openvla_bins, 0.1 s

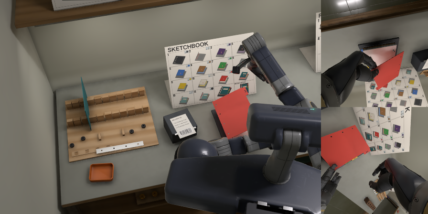R 422 -110 1533, 64 65 41, -27 -31 91, 9, tips 15 30 124, 15 64 126, 6 44 74, -10 40 66, -21 39 60. L 398 69 1595, -60 -47 65, -27 -64 -72, 0, tips 18 -44 122, 20 -56 123, 6 -53 125, -10 -40 66, -21 -39 60. Base. Camera 1422, -4 -63 -77

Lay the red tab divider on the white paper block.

128 128 128 128 128 128 24 128 128 128 128 128 128 128 128 128 128 128 128 128 128 128 134 130 128 127 124 131 0 128 128 128 128 128 128 128 128 128 128 128 128 128 128 128 128 128 128
